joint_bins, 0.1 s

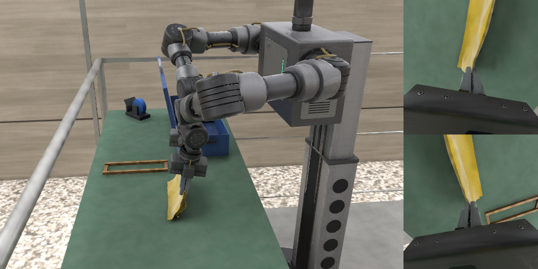R joints 96 -8 -118 99 -68 -6 113, 455 -1 95, 15 -8 -98, 98 -11 16, 2. L joints 95 28 -119 117 -58 -16 78, 474 185 94, 16 -8 -98, -98 10 -16, 2. Torso joints 778. Base. Camera 615 1271 786, -16 -90 -41, -98 18 0

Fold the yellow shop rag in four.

126 127 128 130 127 126 132 6 127 128 127 131 128 125 130 4 127 128 128 128
